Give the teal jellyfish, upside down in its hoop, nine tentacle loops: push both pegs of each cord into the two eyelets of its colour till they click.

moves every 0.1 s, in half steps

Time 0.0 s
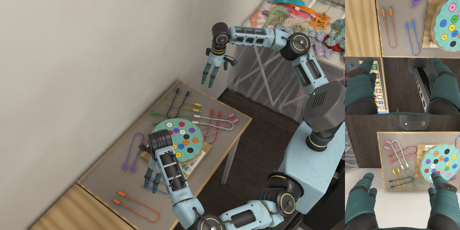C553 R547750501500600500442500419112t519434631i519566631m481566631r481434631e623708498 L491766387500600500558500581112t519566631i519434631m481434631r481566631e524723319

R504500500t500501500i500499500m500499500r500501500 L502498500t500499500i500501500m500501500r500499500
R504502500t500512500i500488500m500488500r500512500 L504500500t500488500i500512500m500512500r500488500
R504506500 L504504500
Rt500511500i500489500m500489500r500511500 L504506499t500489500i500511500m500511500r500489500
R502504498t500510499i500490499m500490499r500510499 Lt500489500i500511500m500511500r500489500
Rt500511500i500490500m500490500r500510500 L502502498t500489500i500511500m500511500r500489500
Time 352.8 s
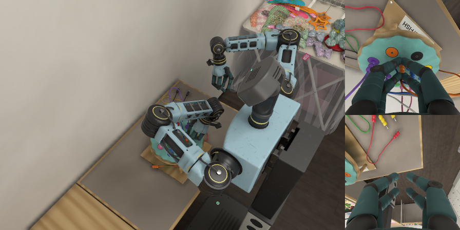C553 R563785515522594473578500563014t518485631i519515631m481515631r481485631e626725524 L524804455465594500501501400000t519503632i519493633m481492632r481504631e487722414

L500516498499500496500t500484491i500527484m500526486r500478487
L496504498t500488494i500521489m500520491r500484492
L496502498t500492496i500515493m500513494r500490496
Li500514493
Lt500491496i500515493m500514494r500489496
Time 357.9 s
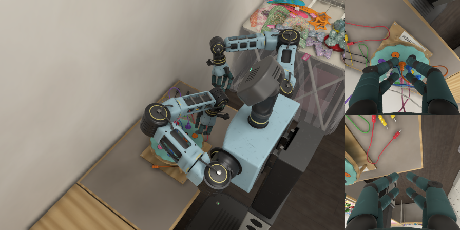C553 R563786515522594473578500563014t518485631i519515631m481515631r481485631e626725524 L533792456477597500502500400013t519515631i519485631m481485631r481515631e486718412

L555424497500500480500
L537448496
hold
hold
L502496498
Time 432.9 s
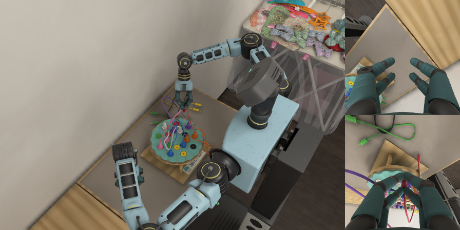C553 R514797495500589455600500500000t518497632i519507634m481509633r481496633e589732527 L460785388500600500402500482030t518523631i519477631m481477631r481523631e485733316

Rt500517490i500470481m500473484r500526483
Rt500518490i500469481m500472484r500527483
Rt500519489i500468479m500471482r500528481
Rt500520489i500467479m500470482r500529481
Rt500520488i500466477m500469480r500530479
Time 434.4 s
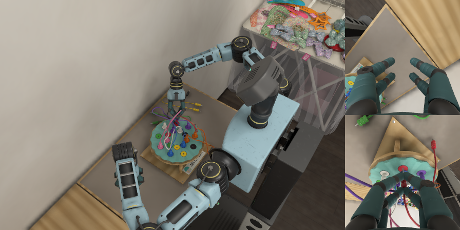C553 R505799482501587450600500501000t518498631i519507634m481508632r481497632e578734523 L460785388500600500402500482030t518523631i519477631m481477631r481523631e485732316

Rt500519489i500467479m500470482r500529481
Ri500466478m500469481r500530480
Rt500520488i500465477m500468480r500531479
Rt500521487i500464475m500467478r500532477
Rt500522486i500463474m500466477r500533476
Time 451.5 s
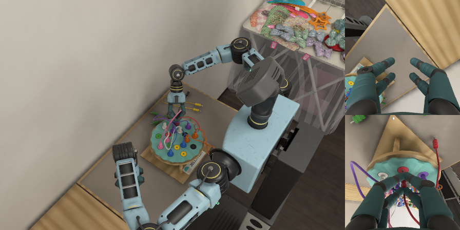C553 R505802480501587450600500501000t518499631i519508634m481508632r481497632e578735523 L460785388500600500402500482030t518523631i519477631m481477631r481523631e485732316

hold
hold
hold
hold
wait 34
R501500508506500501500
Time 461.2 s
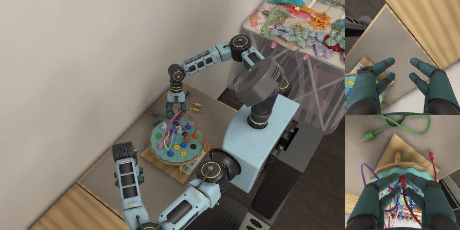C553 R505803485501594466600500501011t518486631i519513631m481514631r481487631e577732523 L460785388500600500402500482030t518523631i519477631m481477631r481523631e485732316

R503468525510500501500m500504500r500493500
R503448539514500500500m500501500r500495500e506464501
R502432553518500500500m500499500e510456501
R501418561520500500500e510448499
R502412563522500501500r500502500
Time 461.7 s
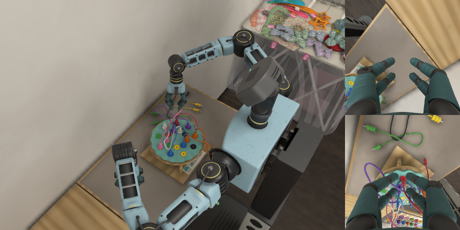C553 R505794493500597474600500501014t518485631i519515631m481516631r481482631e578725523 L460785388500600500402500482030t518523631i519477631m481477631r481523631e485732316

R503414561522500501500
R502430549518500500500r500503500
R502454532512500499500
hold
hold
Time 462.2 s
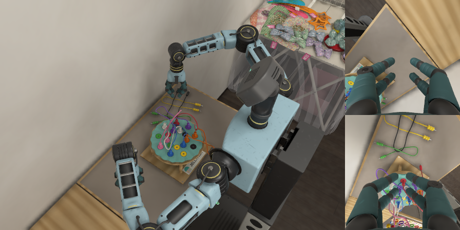C553 R505781502500599485600500501014t518485631i519515631m481515631r481484630e580719523 L460785388500600500402500482030t518523631i519477631m481477631r481523631e485732316

hold
hold
R519518492496504500500
R536540486490506501500
R557568479482512500500
R574588473476516501500
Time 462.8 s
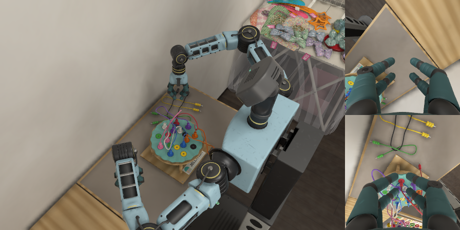C553 R508786500500598481600500498014t518485631i519515631m481515631r481484630e584721524 L460785388500600500402500482030t518523631i519477631m481477631r481523631e485732316

R585600468471520503500
R589606467469522502500
R591610465469522502500
R587612466469522504500
R576610469471522505500
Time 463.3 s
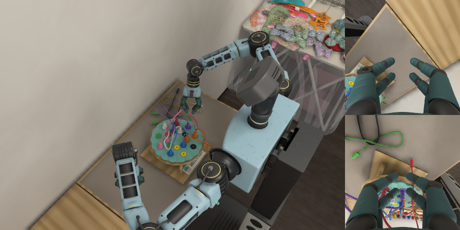C553 R524807494494593463599500484014t518485631i519515631m481515631r481485630e599732528 L460785388500600500402500482030t518523631i519477631m481477631r481523631e485732316

R563606476475520505500e550542500
R544592483481514504500e529536497
R528574489488510503500e510530497
R513548496e500520498
hold
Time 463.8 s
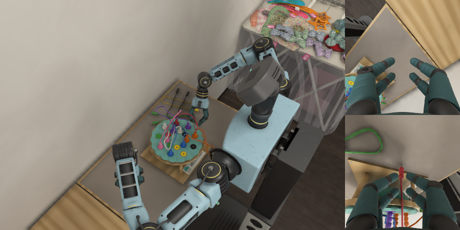C553 R533824490488587452597499475014t518485631i519515631m481515631r481485630e605739528 L460785388500600500402500482030t518523631i519477631m481477631r481523631e485732316

hold
hold
hold
hold
R502504498498508502500
R500510498496516503500
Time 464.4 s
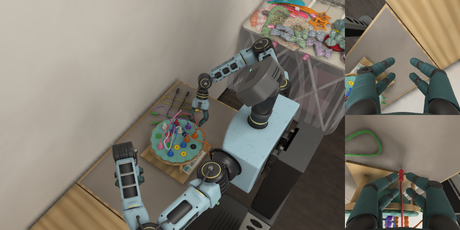C553 R533825490487587452596500474014t518485631i519515631m481515631r481485630e605740528 L460785388500600500402500482030t518523631i519477631m481477631r481523631e485732316

R500516496494522503500
R500518496491524505500
R501520494494520503500
R499520494
R499518494
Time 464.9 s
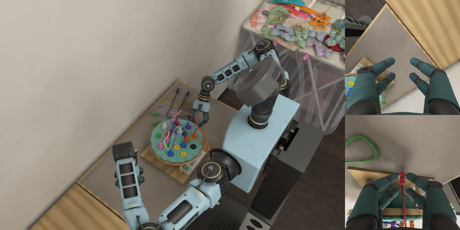C553 R532828489479584451592500461014t518485631i519515631m481515631r481485630e608742528 L460785388500600500402500482030t518523631i519477631m481477631r481523631e485732316

R499512496
R500508496
hold
hold
Rt500504500i500495500m500496500r500503500
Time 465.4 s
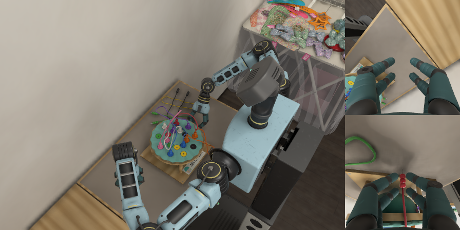C553 R532830489479584451592500460014t518485631i519515631m481515631r481485630e607742528 L460785388500600500402500482030t518523631i519477631m481477631r481523631e485732316

hold
Rt500504500m500496500r500504500
Rt500504500i500495500m500496500r500503500
Rt500504500i500495500m500496500r500504500
Rt500504500i500495500m500496500
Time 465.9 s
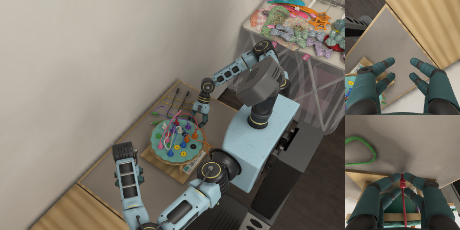C553 R532830489479584451592500460002t518490631i519508631m481510631r481489630e607742528 L460785388500600500402500482030t518523631i519477631m481477631r481523631e485732316

Rt500504500i500495500m500496500r500504500
Rt500504500i500495500m500496500
Rt500505500i500494500m500495500r500504500
Rt500505500m500494500r500505500
Rt500506500m500493500r500506500
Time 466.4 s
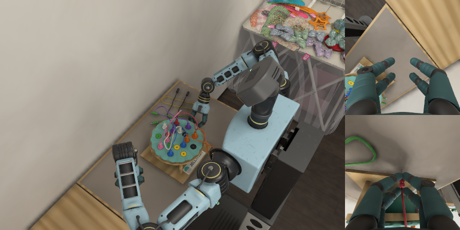C553 R532830489479584451592500460000t518493632i519506633m481508632r481490632e607742528 L460785388500600500402500482030t518523631i519477631m481477631r481523631e485732316

Rt500507499m500492499r500507499
R502496500t500504498i500493497m500495498r500505498
R504476499500504500500t500510495i500484493m500486493r500514494
R504452499500510500500t500517491i500474485m500475486r500525487
R506422497500522500500t500524486i500465476m500466477r500534478
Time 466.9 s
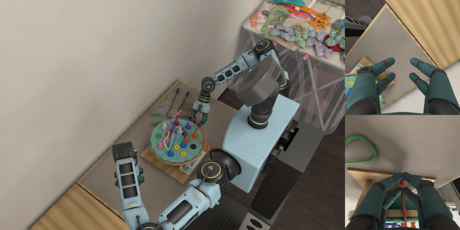C553 R532828489478584451591500459000t518495632i519506633m481506633r481491633e609741528 L460785388500600500402500482030t518523631i519477631m481477631r481523631e485732316

R509398495500536500500t500525485i500464474m500465475r500535477
R511384493500546500500m500466476
R511384491498548502500
R507414493498536502500
R505448495
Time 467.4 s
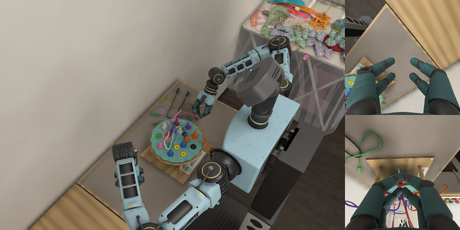C553 R533809488466585458579501438000t518496632i519506633m481505632r481493632e622735526 L460785388500600500402500482030t518523631i519477631m481477631r481523631e485732316

hold
hold
hold
hold
hold
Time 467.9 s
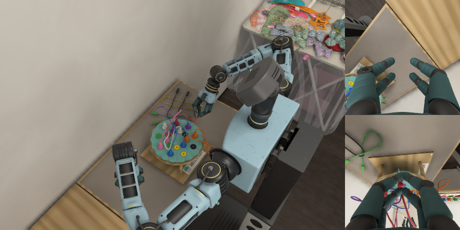C553 R533805488464584460575500434000t518496632i519506633m481505632r481493632e624734525 L460785388500600500402500482030t518523631i519477631m481477631r481523631e485732316

hold
hold
hold
hold
hold
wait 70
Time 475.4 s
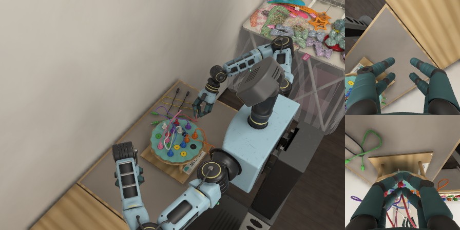C553 R533805488464584460575500434000t518496632i519506633m481505632r481493632e624734525 L460785388500600500402500482030t518523631i519477631m481477631r481523631e485732316

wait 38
R502500500
R504500502 B500501500
R507500505 B501504500
R513500510 B502507500
R519498512 B502509501
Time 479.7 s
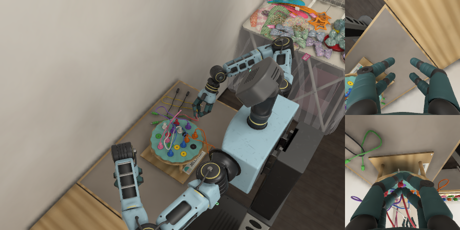C553 R533805488464584460575500434000t518496632i519506633m481505632r481493632e624734524 L459785387500600500402500482030t518523631i519477631m481477631r481523631e484732315

R522498517 B502512501
R528498520 B502514501
R530498522500502500500 B503514501
R531500524 B503514501
R531500524 B503514501
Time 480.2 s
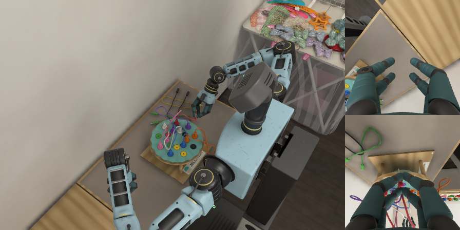C553 R532805487464584460575500433000t518496632i519506633m481505632r481493632e624735517 L453785381500600500402500482030t518523631i519477631m481477631r481523631e479732310

R529500524 B503513501
R526500519 B502511501
R522500517 B502508500
R517500512 B501505500
hold
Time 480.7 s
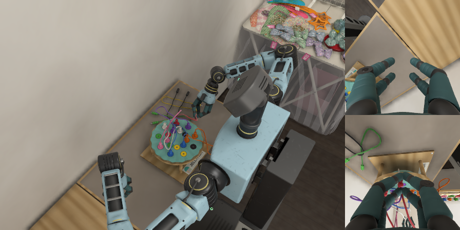C553 R532805487464584460575500433000t518496632i519506633m481505632r481493632e625735511 L450785378500600500402500481030t518523631i519477631m481477631r481523631e476732306

R507500505
hold
hold
hold
hold
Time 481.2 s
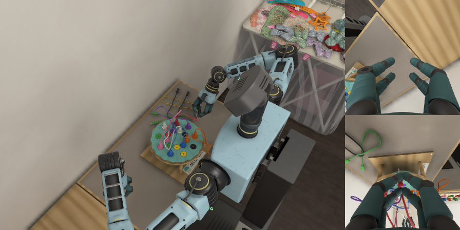C553 R533805488464584460575500433000t518496632i519506633m481505632r481493632e626735511 L450785378500600500402500481030t518523631i519477631m481477631r481523631e476732306

hold
hold
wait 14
R500478502500494500500
R497456508500486500500
R491436511500472500500
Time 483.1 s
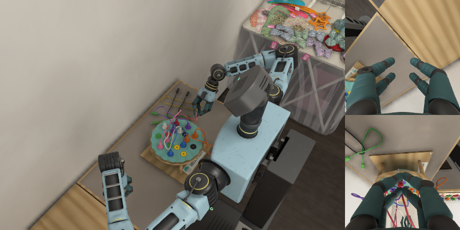C553 R533802488465584458577500436000t518496632i519506633m481505632r481493632e626734511 L450785378500600500402500481030t518523631i519477631m481477631r481523631e476732306

R486428512500462500500
R480426512500454500500
R475428509500448500500
R469430508500446500500
R465434506500446500500
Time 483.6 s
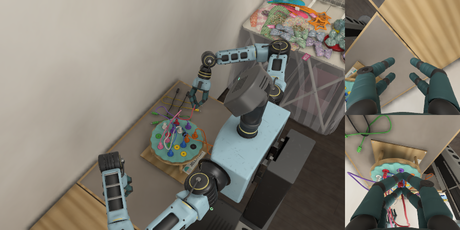C553 R529789490478584451592500460000t518496632i519506633m481505632r481493632e617732515 L450785378500600500402500481030t518523631i519477631m481477631r481523631e476732306

R459434503500448500500
R454438498500448500500
R448440496500448500500e395474515
R444444495502446500500e392468509
R442448493502448500500e387472502
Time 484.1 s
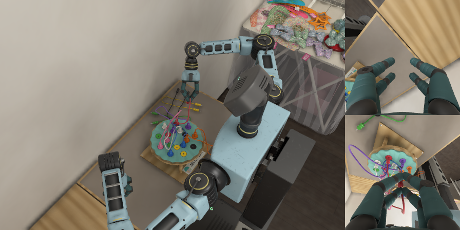C553 R520778491497584446600500495000t518496632i519506633m481505632r481493632e599728519 L450785378500600500402500481030t518523631i519477631m481477631r481523631e476732306

R439450490502448500500e388472494
R437454486500448500500
R436458482500448500500
R434464476500448502500
R433472470500448502500
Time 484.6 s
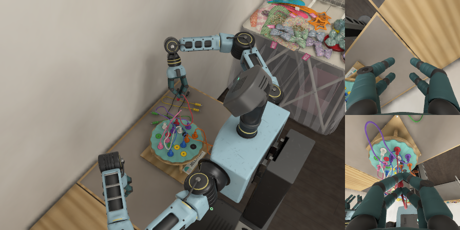C553 R507768488518585450594500533000t518496632i519506633m481505632r481493632e576723517 L450785378500600500402500481030t518523631i519477631m481477631r481523631e476732306

R432480461502448502500
R435488456502448502500
R438496450502446502500
R442504447502448500500
R445512443500448500500
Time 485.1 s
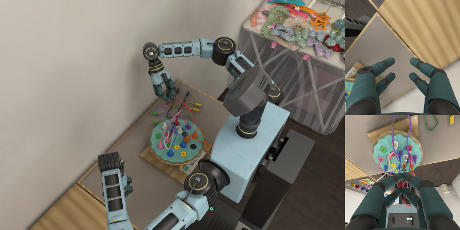C553 R494767480534585460577500564000t518496632i519506633m481505632r481493632e555722507 L450785378500600500402500481030t518523631i519477631m481477631r481523631e476732306

R449520441500448500500
R453528442500448502500
R456534444502448502500
R462542449502448502500
R469548454502446502500
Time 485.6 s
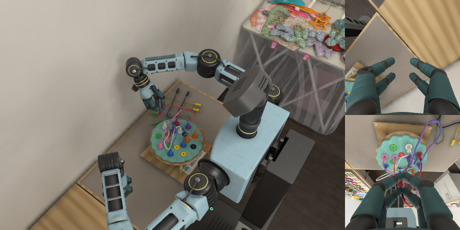C553 R485773469546585474550500586000t518496632i519506633m481505632r481493632e538725491 L450785378500600500402500481030t518523631i519477631m481477631r481523631e476732306

R477556461500446502500
R484562466500448502500
R491566473500448502500
R500568480500448502500
R512574485500448502500
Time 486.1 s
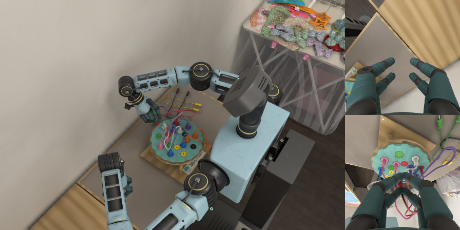C553 R482786464552585491517500599000t518496632i519506633m481505632r481493632e530731478 L450785378500600500402500481030t518523631i519477631m481477631r481523631e476732306

R527580491500450502500
R548578500502462502500
R566568508
R571548513500490502500e538500569
R563528512e535496559
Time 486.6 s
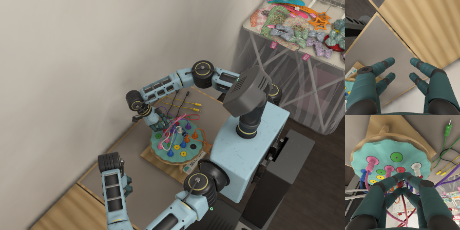C553 R491799465551586502497499600000t518496632i519506633m481505632r481493632e534734485 L450785378500600500402500481030t518523631i519477631m481477631r481523631e476732306

R543514509
R526506505
hold
hold
hold
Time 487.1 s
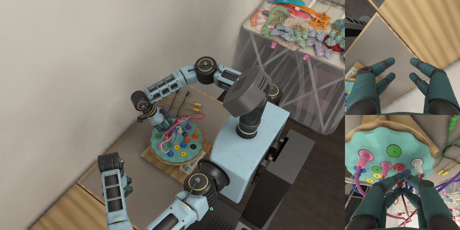C553 R495800465551586502497500600000t518496632i519506633m481505632r481493632e537734490 L450785378500600500402500481030t518523631i519477631m481477631r481523631e476732306

R504498500
hold
hold
hold
hold
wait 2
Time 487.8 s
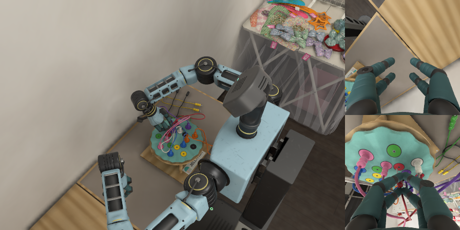C553 R495800465551586502497500600000t518496632i519506633m481505632r481493632e537734490 L450785378500600500402500481030t518523631i519477631m481477631r481523631e476732306

hold
hold
hold
hold
hold
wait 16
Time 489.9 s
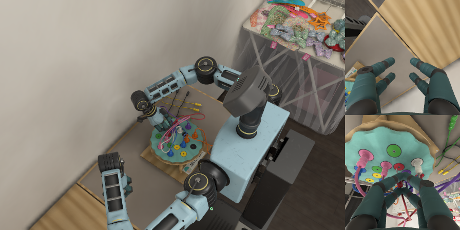C553 R495800465551586502497500600000t518496632i519506633m481505632r481493632e537734490 L450785378500600500402500481030t518523631i519477631m481477631r481523631e476732306

hold
hold
hold
hold
hold
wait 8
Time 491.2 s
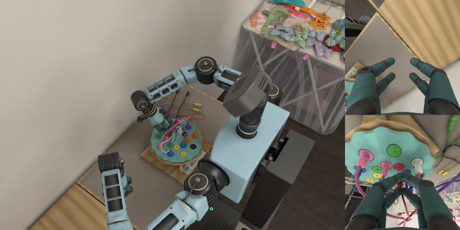C553 R495800465551586502497500600000t518496632i519506633m481505632r481493632e537734490 L450785378500600500402500481030t518523631i519477631m481477631r481523631e476732306

hold
hold
hold
hold
hold
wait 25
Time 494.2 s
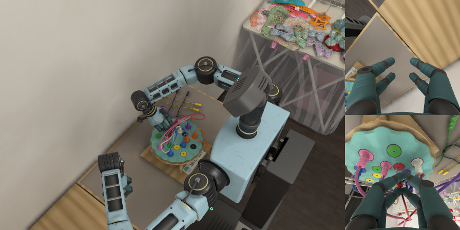C553 R495800465551586502497500600000t518496632i519506633m481505632r481493632e537734490 L450785378500600500402500481030t518523631i519477631m481477631r481523631e476732306

hold
hold
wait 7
R502502502505500489500
R498502502513500479500e466512445
R496504501518502470500e457514420
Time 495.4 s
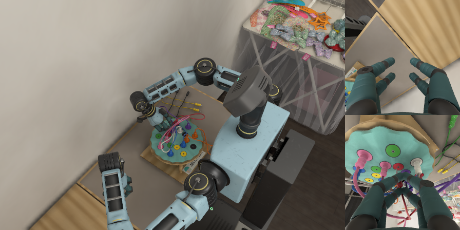C553 R495800466555583503497498600000t518496632i519506633m481505632r481493632e535735487 L450785378500600500402500481030t518523631i519477631m481477631r481523631e476732306

R494502499520502468500
hold
R500498500510500487500
R504498500
hold
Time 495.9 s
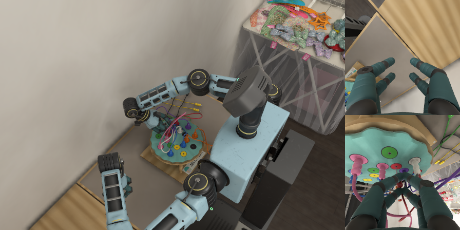C553 R494801466566574509497490599000t518496632i519506633m481505632r481493632e529737476 L449785378500600500402500481030t518523631i519477631m481477631r481523631e476732306

hold
hold
hold
hold
hold
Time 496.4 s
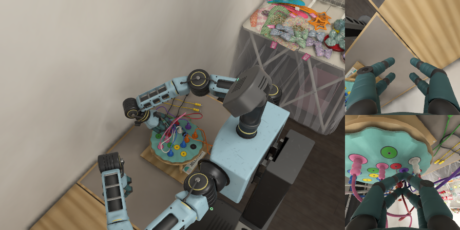C553 R494801466567574510497489599000t518496632i519506633m481505632r481493632e529737476 L450785378500600500402500481030t518523631i519477631m481477631r481523631e476732306

hold
hold
hold
hold
hold
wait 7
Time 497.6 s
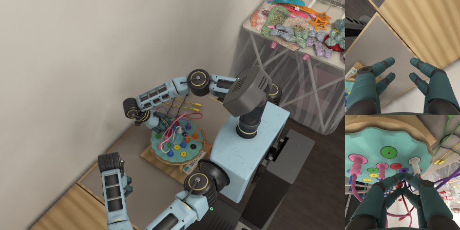C553 R494801466567574510497489599000t518496632i519506633m481505632r481493632e529737476 L450785378500600500402500481030t518523631i519477631m481477631r481523631e476732306

hold
hold
hold
hold
hold
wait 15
